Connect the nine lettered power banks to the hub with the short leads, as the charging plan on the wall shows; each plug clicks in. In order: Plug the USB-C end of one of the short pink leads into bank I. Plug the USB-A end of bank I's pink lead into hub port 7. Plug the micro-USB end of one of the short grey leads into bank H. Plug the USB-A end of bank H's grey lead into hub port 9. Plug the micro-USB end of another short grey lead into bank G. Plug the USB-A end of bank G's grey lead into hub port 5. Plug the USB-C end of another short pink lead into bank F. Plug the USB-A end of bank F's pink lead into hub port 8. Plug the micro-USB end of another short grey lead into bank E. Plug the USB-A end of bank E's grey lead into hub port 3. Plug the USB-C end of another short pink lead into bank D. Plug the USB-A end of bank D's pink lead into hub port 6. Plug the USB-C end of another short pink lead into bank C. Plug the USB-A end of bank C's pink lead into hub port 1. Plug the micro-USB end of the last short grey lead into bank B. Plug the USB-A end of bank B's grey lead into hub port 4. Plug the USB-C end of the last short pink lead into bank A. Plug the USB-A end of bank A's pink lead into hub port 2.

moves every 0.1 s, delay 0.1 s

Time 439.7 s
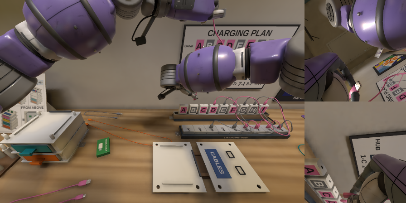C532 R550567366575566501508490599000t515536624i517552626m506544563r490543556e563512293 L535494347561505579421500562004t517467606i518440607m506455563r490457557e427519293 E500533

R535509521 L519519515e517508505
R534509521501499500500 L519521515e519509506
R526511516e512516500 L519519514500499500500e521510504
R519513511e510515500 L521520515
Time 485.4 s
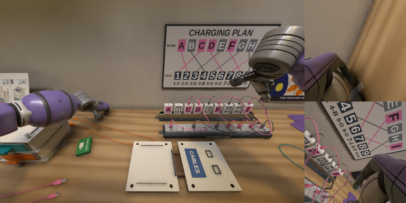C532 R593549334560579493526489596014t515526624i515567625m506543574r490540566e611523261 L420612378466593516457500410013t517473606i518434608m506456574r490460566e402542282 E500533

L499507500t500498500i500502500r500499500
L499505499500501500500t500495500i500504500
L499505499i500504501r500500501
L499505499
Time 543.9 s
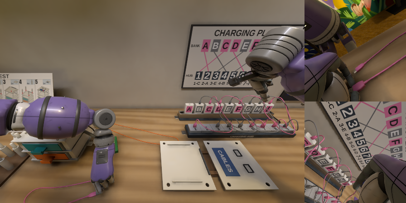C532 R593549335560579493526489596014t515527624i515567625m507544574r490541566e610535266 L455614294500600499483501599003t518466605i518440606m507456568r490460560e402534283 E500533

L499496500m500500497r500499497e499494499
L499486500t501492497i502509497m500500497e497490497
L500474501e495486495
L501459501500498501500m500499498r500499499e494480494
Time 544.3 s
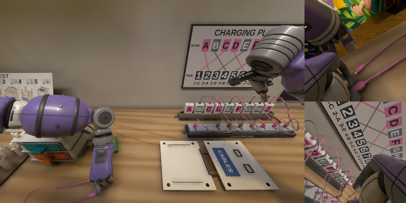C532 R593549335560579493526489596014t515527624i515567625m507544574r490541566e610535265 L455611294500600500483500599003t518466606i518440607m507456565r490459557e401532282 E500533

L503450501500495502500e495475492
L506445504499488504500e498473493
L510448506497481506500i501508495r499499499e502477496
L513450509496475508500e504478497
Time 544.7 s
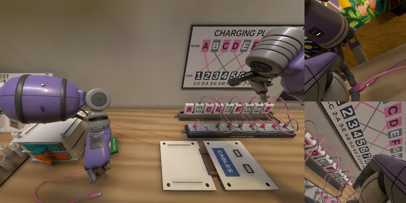C532 R593549335560579493526489596014t515527624i515567625m507544574r490541566e610535266 L456593295498600500475500597004t518467606i519441608m507455563r490458556e400522279 E500533

L515451510495472508500e506478498
L515452510495471508500e504485498
L514453510494471507500e502493499
L514453510493471507500e502494499
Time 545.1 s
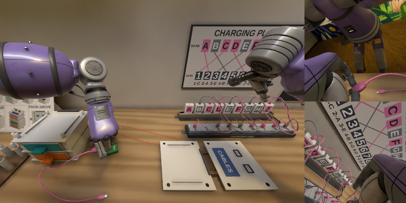C532 R593549335560579493526489596014t515527624i515567625m507544574r490541566e610535266 L461572298488599491441500581004t518467606i519441608m507455563r489457556e401514278 E500533

L514453510493471506500e503496501
L513454510492472505500e503501503
L513453511491471505500e503500502
L512453511490471504500e504500503
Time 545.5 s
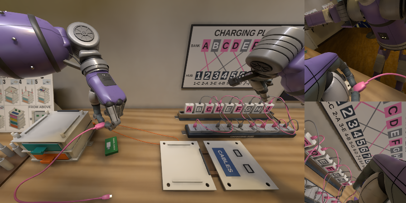C532 R593549335560579493526489596014t515527624i515567625m507544574r490541566e610535266 L467552302486596476414501551004t518467606i519441608m507455563r489457556e402513278 E500533

L512453510491471503500e503497501
L512453510491471502500e503497501
L512453510491471501500e503497501
L512453510490471500500e503498501
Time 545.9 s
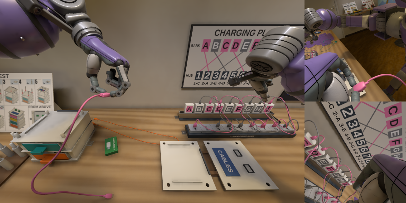C532 R593549335560579493526489596014t515527624i515567625m507544574r490541566e610535266 L472532305496591460401500512004t518467606i519441608m507455563r489457556e404511279 E500533

L512456510490471499500e503497501
L514462511491471498500e502497500
L515470511492472497500e500497499
L518477513492471496500e497498497
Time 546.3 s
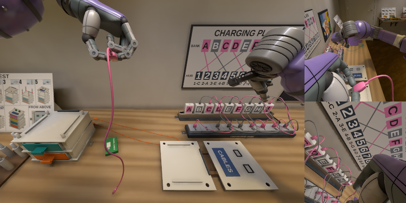C532 R593549335560579493526489596014t515527624i515567625m507544574r490541566e610535266 L478514309515585450404500471004t518467606i519441608m507455563r489457556e406510280 E500533

L520482514493470496500
L521485514493470495500
L521486513494471494500
L521486513495471494500
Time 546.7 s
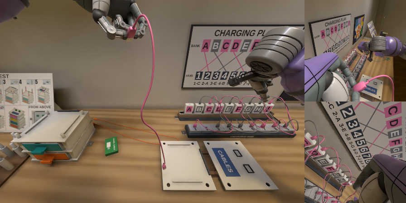C532 R593549335560579493526489596014t515527624i515567625m507544574r490541566e610535266 L487506315541578453424500435004t518467606i519441608m507455563r489457556e404508278 E500533

L521486513496470494500
L521486513497470493500e498489492
L522486512497470492500e502493497
L523486512498471492500e507495502
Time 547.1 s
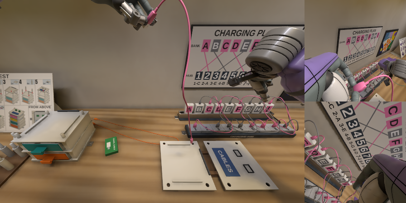C532 R593549335560579493526489596014t515527624i515567625m507544574r490541566e610535266 L497499321564571470457500410004t518467606i519441608m507455563r489457556e403504274 E500533

L523485511499471492500e512494506
L523485511499470492500e518492509
L524486511500470492500e524492512
L525486512501470492500e531491514
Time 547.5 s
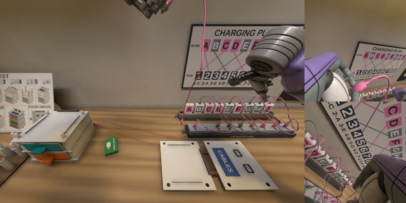C532 R593549335560579493526489596014t515527624i515567625m507544574r490541566e610535266 L505494326577564494491501400004t518467606i519441608m507455563r489457556e408501276 E500533

L525486512502470492500e538488514
L524486511502470492500e544487513
L525486511503470492500e551489513
L526486511504470493500e560492513
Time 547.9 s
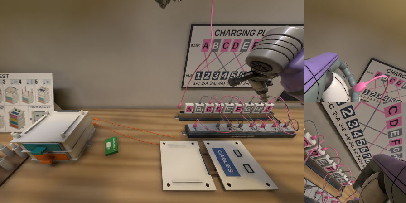C532 R593549335560579493526489596014t515527624i515567625m507544574r490541566e610535266 L516486333578553532537501407004t518467606i519441608m507455563r489457556e422497282 E500533

L525487511504472494500e560489506
L521490509504477495500
L514493506503483497500
L506498503501491499500
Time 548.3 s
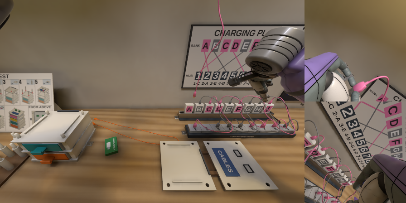C532 R593549335560579493526489596014t515527624i515567625m507544574r490541566e610535266 L525480339565544562569500428004t518467606i519441608m507455563r489457556e444492285 E500533

hold
L500500501501499500500
hold
L500500500500500500500
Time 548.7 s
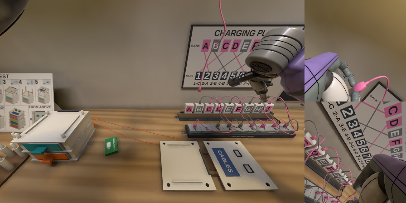C532 R593549335560579493526489596014t515527624i515567625m507544574r490541566e610535266 L527480340560542568575500433004t518467606i519441608m507455563r489457556e450491284 E500533

hold
hold
hold
hold
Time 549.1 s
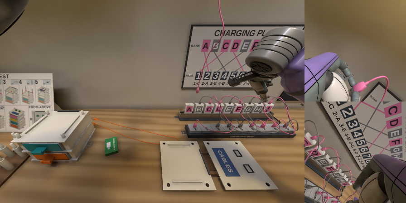C532 R593549335560579493526489596014t515527624i515567625m507544574r490541566e610535266 L527480340560542568575500434004t518467606i519441608m507455563r489457556e450491284 E500533

hold
hold
hold
hold
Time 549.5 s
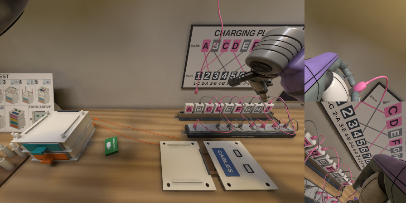C532 R593549335560579493526489596014t515527624i515567625m507544574r490541566e610535266 L527480340560542568575500433004t518467606i519441608m507455563r489457556e450491284 E500533

hold
hold
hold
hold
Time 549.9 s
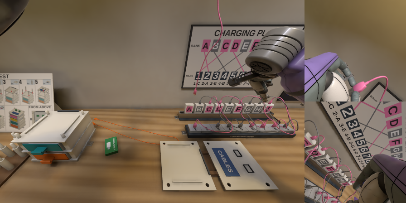C532 R593549335560579493526489596014t515527624i515567625m507544574r490541566e610535266 L527480340560542568575500433004t518467606i519441608m507455563r489457556e450491284 E500533

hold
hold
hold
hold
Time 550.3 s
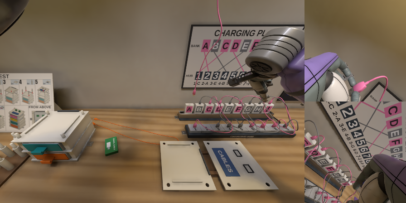C532 R593549335560579493526489596014t515527624i515567625m507544574r490541566e610535266 L527480340560542568575500434004t518467606i519441608m507455563r489457556e450491284 E500533

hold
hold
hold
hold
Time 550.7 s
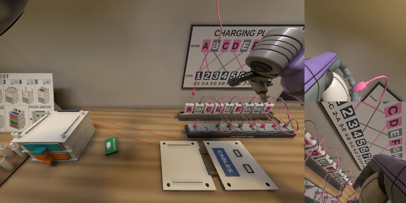C532 R593549335560579493526489596014t515527624i515567625m507544574r490541566e610535266 L527480340560542568575500433004t518467606i519441608m507455563r489457556e450491284 E500533

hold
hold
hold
Lt502492497
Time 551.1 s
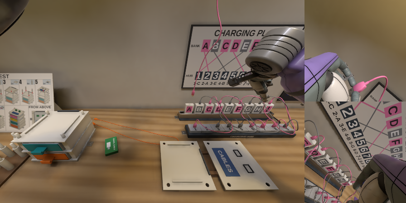C532 R593549335560579493526489596014t515527624i515567625m507544574r490541566e610535266 L527480340560542568575500433004t518467606i519441608m507455563r489457556e450491284 E500533

hold
hold
hold
hold
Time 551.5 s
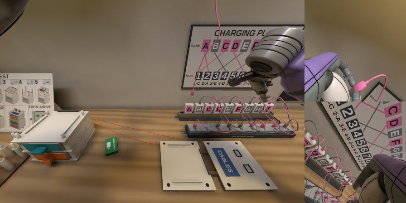C532 R593549335560579493526489596014t515527624i515567625m507544574r490541566e610535266 L527480340560542568575500433004t519467606i519441608m507455563r489457556e450491284 E500533

hold
hold
hold
hold
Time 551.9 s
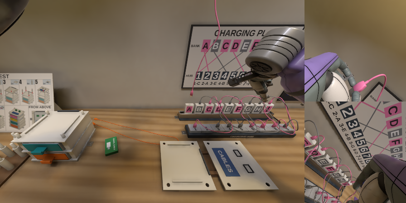C532 R593549335560579493526489596014t515527624i515567625m507544574r490541566e610535266 L527480340560542568575500433004t519467606i519441608m507455563r489457556e450491284 E500533

hold
hold
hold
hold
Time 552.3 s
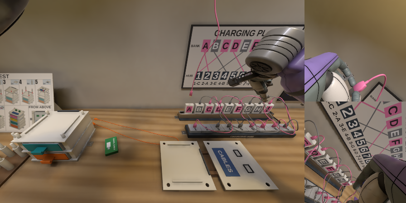C532 R593549335560579493526489596014t515527624i515567625m507544574r490541566e610535266 L527480340560542568575500433004t519467606i519441608m507455563r489457556e450491284 E500533

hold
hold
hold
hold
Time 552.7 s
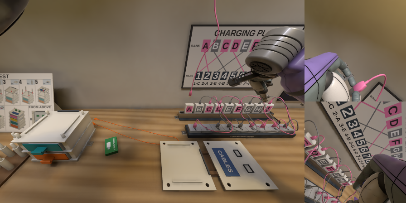C532 R593549335560579493526489596014t515527624i515567625m507544574r490541566e610535266 L527480340560542568575500433004t519467606i519441608m507455563r489457556e450491284 E500533

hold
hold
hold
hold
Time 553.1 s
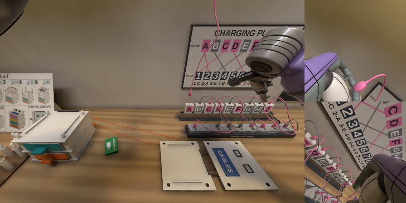C532 R593549335560579493526489596014t515527624i515567625m507544574r490541566e610535266 L527480340560542568575500433004t519467606i519441608m507455563r489457556e450491284 E500533

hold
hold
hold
R489499499500501499500
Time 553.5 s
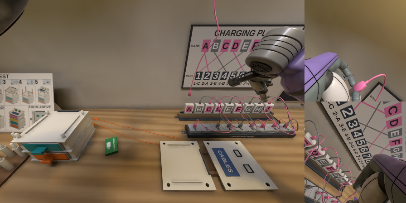C532 R593549335560579493526489596014t515527624i515567625m507544574r490541566e610535266 L527480340560542568575500433004t519467606i519441608m507455563r489457556e450491284 E500533

R476498499499502498500e489490515
R465497500499503497500e483468518 Le500501500
R461495499499504497500e479452517
R460494497499505496500e472446517
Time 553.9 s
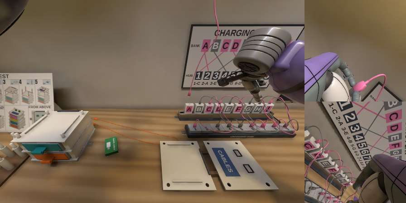C532 R585549335562578491528490596014t515527624i515567625m507544574r490541566e606530270 L527480340560542568575500434004t519467606i519441608m507455563r489457556e450491284 E500533

R452495497498505496500e459444520
R442494497497506495500e444444523
R435492497497507495500e431448523
R435492497498507494500e426458519
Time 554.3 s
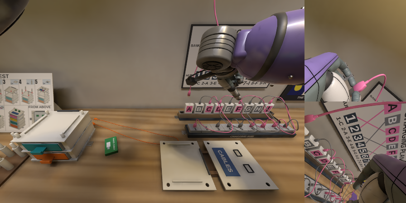C532 R569547333565574485533489594014t515527624i515567625m507544574r490541566e589507279 L527479340560542568575500434004t519467606i519441608m507455563r489457556e450491284 E500533

R437494498498506495500e424469514
R439495500498506495500e424479510
R448497509498505496500e435493508
R459499519
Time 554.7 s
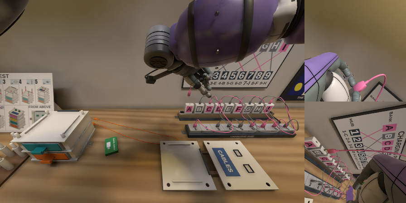C532 R540543332570567475542489590014t515527624i515567625m507544574r490541566e559493285 L527479340560542568575500434004t519467606i519441608m507455563r489457556e450491284 E500533

R473503529
R480503534500500500500
R482503536
R482504536e468531511
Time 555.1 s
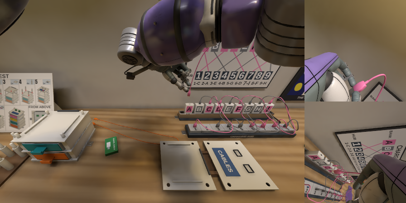C532 R526543342570565472545489589014t515527624i515567625m507544574r490541566e540498289 L527479340560542568575500434004t519467606i519441608m507455563r489457556e450491284 E500533

R486504531e473532510
R491504522e480527507
R496502512e490515503
hold
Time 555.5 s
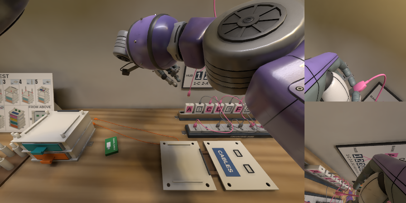C532 R520544354570566472545489589014t515527624i515567625m507544574r490541566e528510292 L527480340560542568575500434004t519467606i519441608m507455563r489457556e450491284 E500533

L500500499
hold
hold
hold
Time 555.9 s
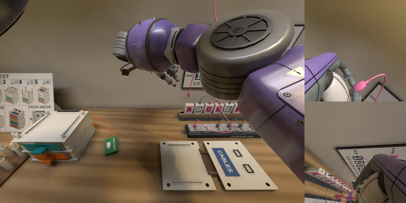C532 R520545356571565473544489589014t515527624i515567625m507544574r490541566e527511293 L527480340560542568575500434004t519467606i519441608m507455563r489457556e449491284 E500533

R505503501i500499500 Li501509494
R511507502
R518512503501501499500e520511508
R523516503t500501500i500499500e525514510
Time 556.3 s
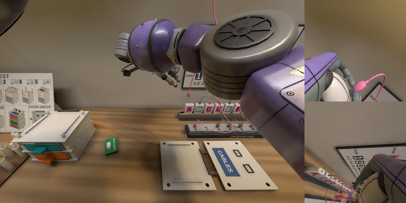C532 R521545356571565473544489589014t515527624i515567625m507544574r490541566e529512293 L527480340560542568575500433004t519467606i519441607m507455563r489457556e450491284 E500533

R523516501501502499500t500504499i500497499r500500499e525512507
R520514499t500501500i500499500r500499500
R515513497t500503500i500497500
R513511496t500506499i501494499m500500498r500500498
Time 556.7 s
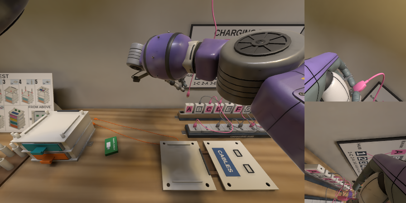C532 R531552356571565473546487588010t515529624i515565625m507544574r490540566e539516296 L527480340560542568575500433004t519467606i518441607m507455563r489457556e449491284 E500533

R510509496t500499500i500501500m499500500r500501500
R507506497i500502500
R503503499t500496501i499504501m500500501r500500501
L500500500
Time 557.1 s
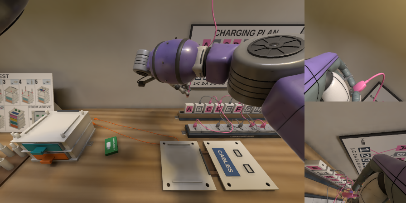C532 R535556355571565473546487588009t515530624i516564625m506544574r490541565e544517297 L527479340560542568575500433004t519467606i518441607m507455563r489457556e449491284 E500533

hold
hold
R499501498500494501500
R498502498499490501500
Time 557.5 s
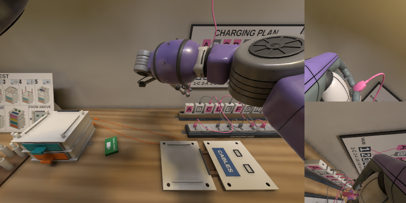C532 R535556355571565472546487588012t515528624i515565625m506544574r490540566e545517297 L527479340560542568575500434004t519467606i518441607m507455563r489457556e450491284 E500533

R499501498499492501500
hold
R500500500
hold
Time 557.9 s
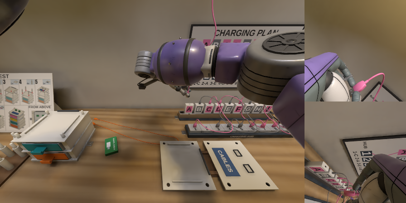C532 R535557355573565479537488592012t515528624i515565625m506544574r490540566e549516296 L527479340560542568575500433004t519467606i518441607m507455563r489457556e450491284 E500533

Rt500506500i501495500
Lt500492497
Ri501495500
Rt500505500i500495500
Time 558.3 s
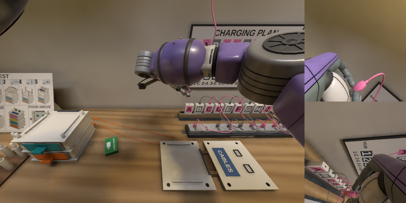C532 R535557355573565479537488592008t515531625i515563626m506544574r490540566e549516296 L527479340560542568575500433004t519467606i518441607m507455563r489457556e450491284 E500533

Rt500504500i500495500
Rt500505500i500495500
Rt500505500i501495500
Rt500505500i501494500
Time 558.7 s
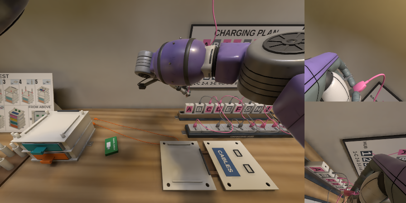C532 R535557355573565479537488592000t515537625i516557626m506544574r490540566e549516296 L527479340560542568575500433004t519467607i518441607m507455563r489457556e450491284 E500533

Rt500504498i501495498
Rt500508496i501491496m500500498r500500498
Rt501512495i502489495m500500497r500500497
Rm500500497
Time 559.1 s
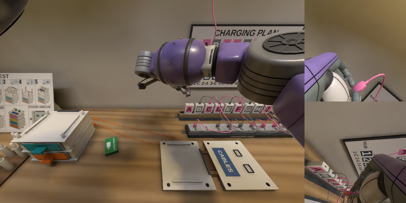C532 R535557355573565479537488592000t515538625i516555626m506544574r490540565e549516296 L527479340560542568575500433004t519467607i518441607m507455563r489457556e450491284 E500533

Rm500500497r500500497
Rm500500497r500500497
Rm500500497
Rm500500497r500500497 Lt500491496
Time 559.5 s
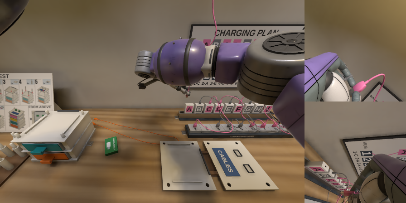C532 R535557355573565479537488592000t515539624i517554625m506544570r490541561e549516296 L527479340560542568575500433004t519467607i518441607m507455563r489457556e450491284 E500533

hold
R502502503500498500500t502511496m500500497r500501497 L500503502
R505505507501496500500 L501507505
R509511514501493499500 L502514511
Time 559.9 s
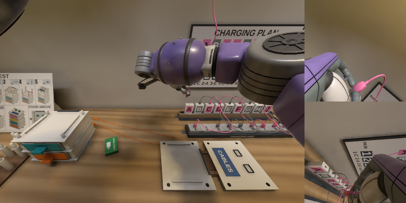C532 R535557355573565480536488592000t515539624i517554625m507544567r490541558e549516296 L527480340560542568575500433004t518467606i518441607m507455563r489457556e450491284 E500533

R514516521501489499500m500501497r500501499e513504500 L504521516
R517520526501487499500e516505499 L504526519
R519520527502486499500 L504528520e499513508
R518521527502485499500 L504528520
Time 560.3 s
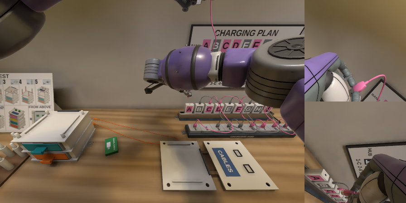C532 R539561362575565489526487596000t515539624i517555625m507545564r490542557e554518296 L528486345560542568575500434004t518467606i518441607m507455563r489457556e450496287 E500533

R517520526502485499500 L503527520
R516521523502487499500 L503529520
R511520517502491499500 L504528520
R507518510501494499500 L504528520
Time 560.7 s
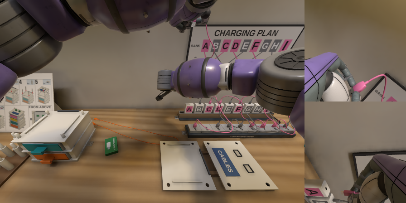C532 R547571374577563507504484599000t515539624i517555625m507545563r490542556e561522296 L529499354560542568575500433004t518467606i518441607m507455563r489457556e450502291 E500533

R503516503 L504527519e503513505
R501513501 L503524517
R499511500 L502518512
R499506500 L501510507
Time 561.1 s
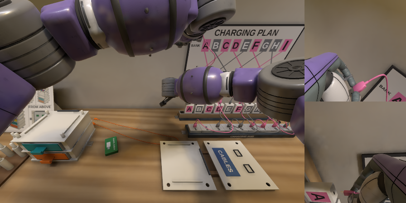C532 R549577377577562511499484599000t515539624i517555625m507545563r490542556e562526297 L531509361560542568575500433004t518467606i518441607m507455563r489457556e451508293 E500533

hold
L500501501
hold
hold
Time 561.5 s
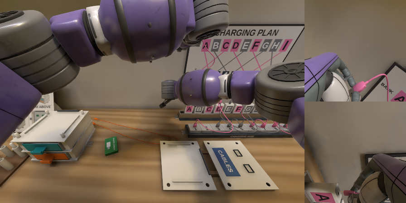C532 R549579377577562511499483599000t515539624i517555625m507545563r490542556e562527297 L531513364560542568575500433004t518467606i518441607m507455563r489457556e452510294 E500533

hold
R501501500
R502501499
R501502499
R500503499t503511497r500501499
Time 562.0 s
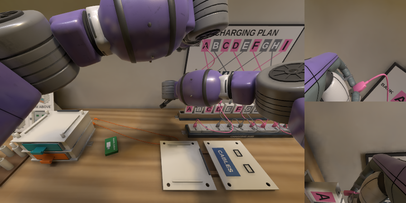C532 R549579377577562511499483599000t515539624i517555625m507545563r490542556e562527297 L531513364560542568575500433004t518467606i518441607m507455563r489457556e452510294 E500533

R500503500
R500503500
R500503500
Lt499492496
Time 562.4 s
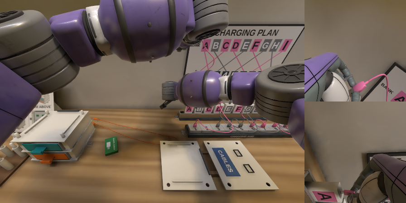C532 R549580377577562511499483599000t516539624i517555625m507545563r490543556e562527297 L531513364560542568575500434004t518467606i518441607m507455563r489457556e452510294 E500533

R500503500
hold
hold
hold
